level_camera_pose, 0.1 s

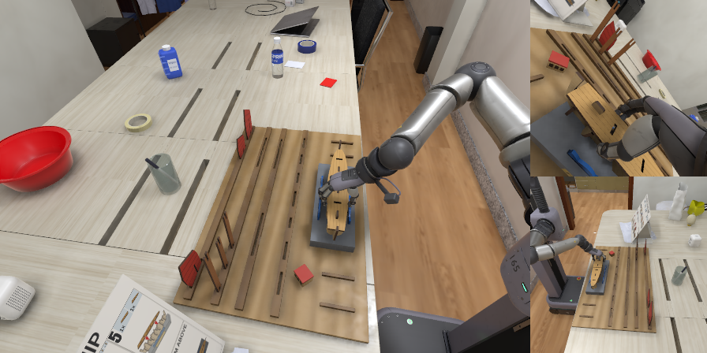R 162 598 462, -1 100 2, -98 -1 18, 49, tips 13 9 104, 20 71 105, 5 71 105, -8 36 47. Base. Camera 711, -4 73 69, 100 5 0
R541649365499600502402499518049t500500500i500500500m500500500r500500500 B500500500

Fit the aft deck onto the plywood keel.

R540650366499600502401499516034t503519498i499491499m499490498
